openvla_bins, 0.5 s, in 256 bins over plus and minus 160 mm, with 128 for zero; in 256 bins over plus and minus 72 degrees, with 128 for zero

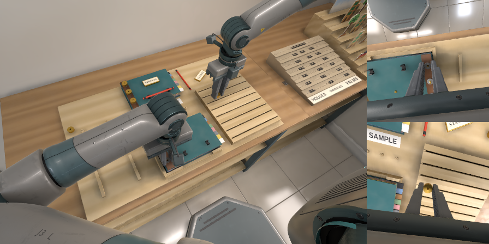R 134 -111 786, -6 53 84, 84 -44 33, 23. L -51 119 646, -6 53 84, -88 37 -30, 17. Base. Camera 695, 6 -53 -84

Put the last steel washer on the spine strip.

128 128 128 128 128 128 0 128 130 131 128 129 129 63 128 128 128
